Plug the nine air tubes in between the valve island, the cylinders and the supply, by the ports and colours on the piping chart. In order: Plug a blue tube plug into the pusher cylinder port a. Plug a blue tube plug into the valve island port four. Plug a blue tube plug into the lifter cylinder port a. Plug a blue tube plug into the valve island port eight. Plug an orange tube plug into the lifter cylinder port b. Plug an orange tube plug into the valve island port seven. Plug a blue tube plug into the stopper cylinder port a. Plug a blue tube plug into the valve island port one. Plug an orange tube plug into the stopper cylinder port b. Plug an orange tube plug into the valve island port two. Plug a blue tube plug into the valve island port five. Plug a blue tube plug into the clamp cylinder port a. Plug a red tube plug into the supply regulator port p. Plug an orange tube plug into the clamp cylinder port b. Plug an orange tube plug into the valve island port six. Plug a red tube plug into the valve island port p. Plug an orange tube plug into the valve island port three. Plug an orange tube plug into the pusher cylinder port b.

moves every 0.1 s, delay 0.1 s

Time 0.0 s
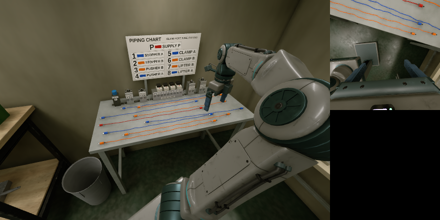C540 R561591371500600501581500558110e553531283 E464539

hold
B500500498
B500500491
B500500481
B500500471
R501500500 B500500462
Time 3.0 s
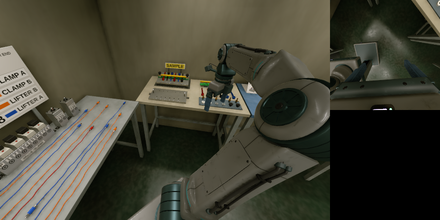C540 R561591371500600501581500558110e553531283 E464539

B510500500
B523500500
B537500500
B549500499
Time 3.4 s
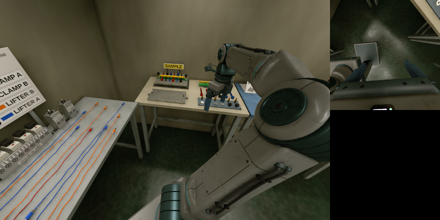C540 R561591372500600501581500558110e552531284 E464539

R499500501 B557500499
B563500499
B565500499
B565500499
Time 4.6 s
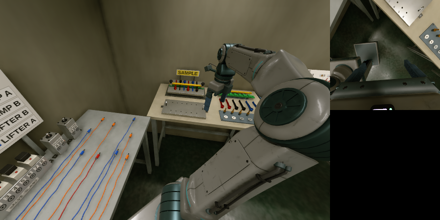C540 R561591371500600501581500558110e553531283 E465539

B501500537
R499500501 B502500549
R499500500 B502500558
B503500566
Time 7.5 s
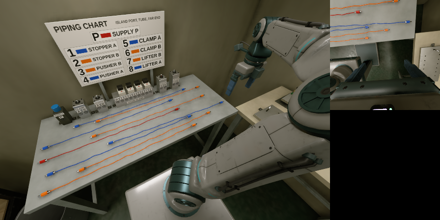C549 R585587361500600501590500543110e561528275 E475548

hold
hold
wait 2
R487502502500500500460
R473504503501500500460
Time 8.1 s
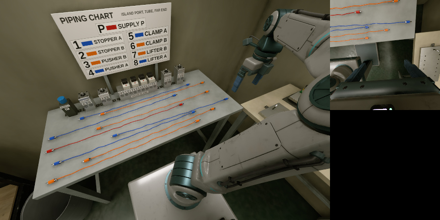C550 R588587359500600501591500541110e562527274 E476549

R458505505502500501460
R450506505503500502460
R446508506505499502464
R444508506506499502500
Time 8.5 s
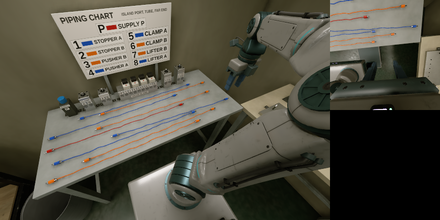C550 R573589361499600503591500541032e555524273 E476549

R444508506506500503500e495499491
R444508507505500504500e499500494
R444508507506500504500
R443507507506499503500
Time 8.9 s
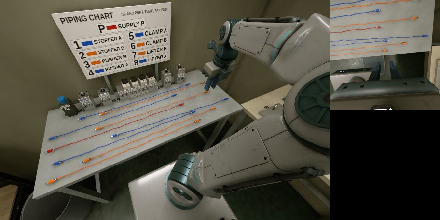C550 R549593363496599511591499541025e551523269 E476549

R443507506506499503500
R443508507506500503500
R444508507506500503500
R444508506506499503500
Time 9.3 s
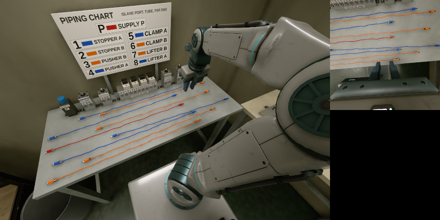C550 R526596366492598519591499542025e548522270 E476549

R443507506506499503500e488496510
R443507507506500503500e484496512
R443508507506500503500
R444508507506499504500
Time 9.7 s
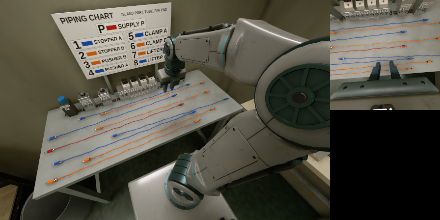C550 R502599369488595528591499542025e541520274 E476549

R444507506506499504500
R444507507505500503500
R447507507505500502500
R453507506504499502500
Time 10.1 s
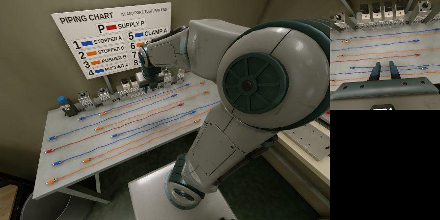C550 R479602372484592535591500542025e530519279 E476549

R466504504
R477503503501500501500
R486502502
R492501501
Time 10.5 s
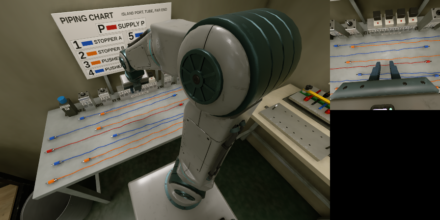C550 R463605373483591538591500542025e519518283 E476549

R496500500
R497500500
hold
hold
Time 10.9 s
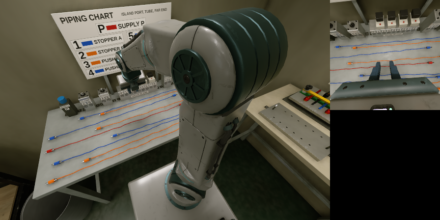C550 R460605374482591538591500543025e517519284 E476549

hold
R509505508500502500500
R518511516500506500500
R523515521500512500500
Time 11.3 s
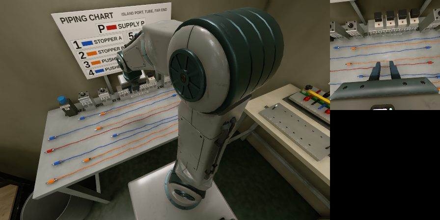C550 R463606376483591538591500540025e517519285 E476549

R524515521500517500500
R523514520500519500500
R522513520501520500500
R522513519501520500500
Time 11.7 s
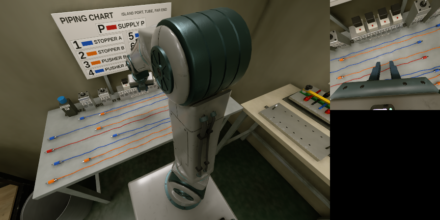C550 R472613384492591541598500518025e511519288 E476549

R522513518500520500500
R523513519500520500500e476506512
R522513519500520500500
R521513518500519499500
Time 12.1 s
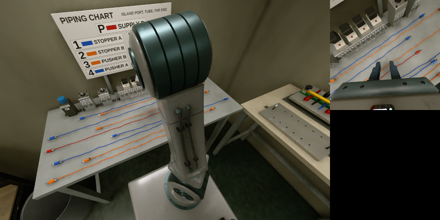C550 R482618392504591542599500489025e503522293 E476549

R523513518500520499500
R522513519501520500500
R522513518501520500500
R522513518500519500500
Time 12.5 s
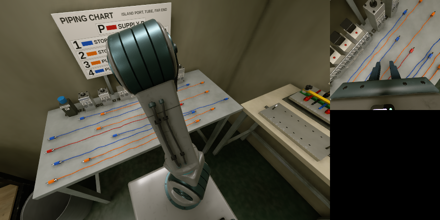C550 R491624400516591539592500461025e493526300 E476549

R522513518500520500500
R522513518500520500500
R521513517500519500500
R522513518500519500500
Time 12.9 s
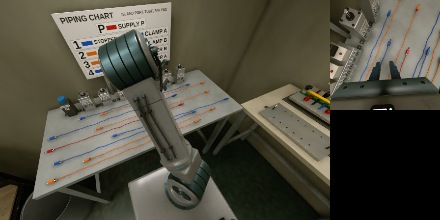C550 R500629407527591532577500436025e484532310 E476549

R522514518500520500500
R521515517501520499500
R521517516501519499500
R521522516500516500500
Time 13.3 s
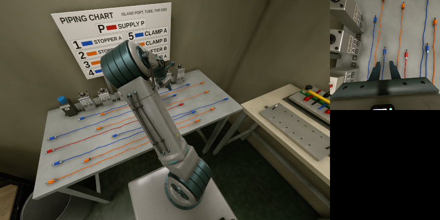C550 R509636414535591524556500417025e478541321 E476549

R521526516500513500500
R516524512500507500500
R510518507
R505511503
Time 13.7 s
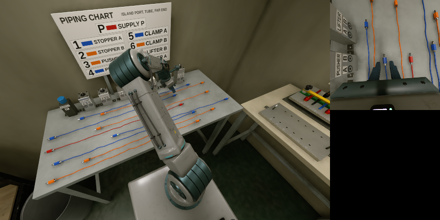C550 R516645420538591518543500409025e477551333 E476549

R503508502
R501505501
R501503500
hold
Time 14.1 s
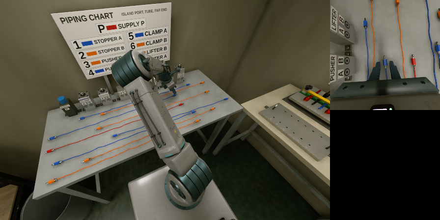C550 R518649421538591518543500410025e477553335 E476549

hold
hold
R500510501500499500500
R501519501500498500500
R501521501500498500500
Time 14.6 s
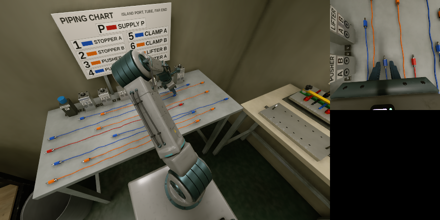C550 R518650421538591518543500410025e477554336 E476549

R501516500
R500510500
R500506500
R500503500
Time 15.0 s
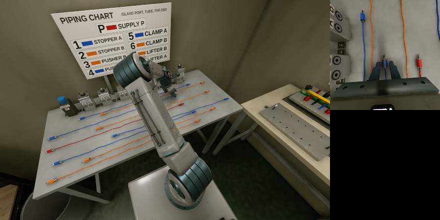C550 R518657421538591519545500411025e477557338 E476549

hold
hold
R500500500500500500475
hold
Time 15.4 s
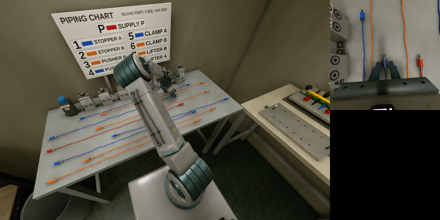C550 R518658421538591519545500411025e477557339 E476549

hold
hold
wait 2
R500488500500498500500
R500478500500495500500
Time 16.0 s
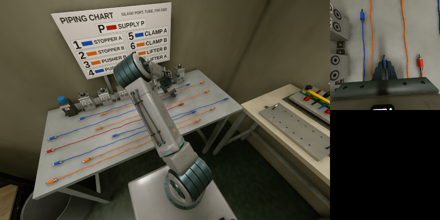C550 R518658421538591519545500411013e477557339 E476549

R499476499500489500500
R499483499500484500500
R500488500500481500500
R500490500500480501500
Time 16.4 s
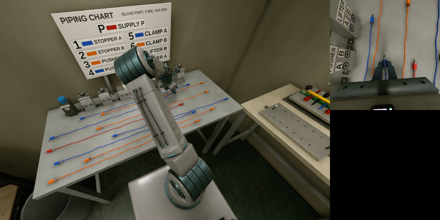C550 R518649421534591525560500420013e480550334 E476549

R500490499500480501500
R500489499500481501500
R500489499500481500500
R500490500500480500500
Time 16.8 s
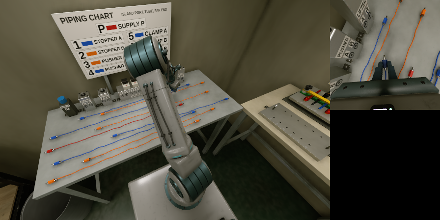C550 R518645421525591534580500440013e489542330 E476549

R499490500500480500500
R499490499499481500500
R498490499499481500500
R497491499500481501500
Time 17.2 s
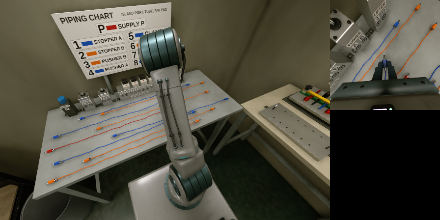C550 R517641421515591539594500465013e500536327 E476549

R495494499500480501500
R493497500500480500500
R492500502500480500500
R493503505499481501500
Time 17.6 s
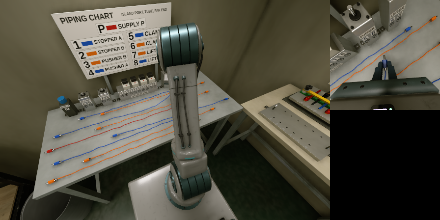C550 R515638420503591542600500493013e510532325 E476549

R495504507499481501500
R495505507500480500500
R495505507500480500500
R495505509500481500500
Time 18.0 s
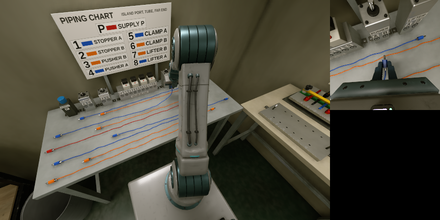C550 R512640423491591540598500521013e519533328 E476549

R493509514500484501500
R491511518500488501500
R491511518500493500500
R492508516
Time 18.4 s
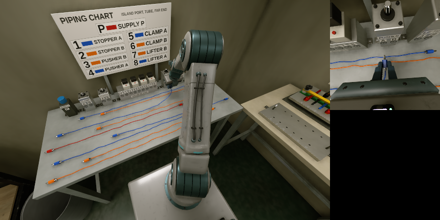C550 R510644429483591537591501541013e526538335 E476549

R494505511
R496502507
R498501504
R499501502
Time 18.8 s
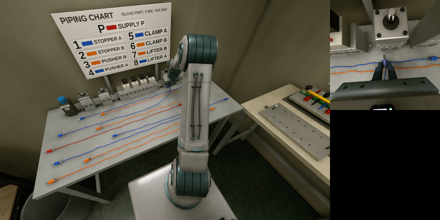C550 R507646433483591537591500542013e525542339 E476549

hold
R500500501
hold
hold
R500500504
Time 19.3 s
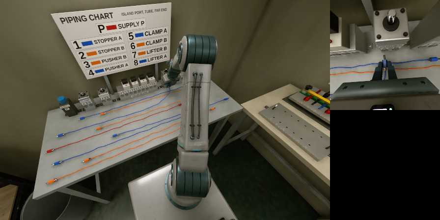C550 R507646434483591537591500542013e525542340 E476549

R500500507
R499501508
R498501506
R498501505
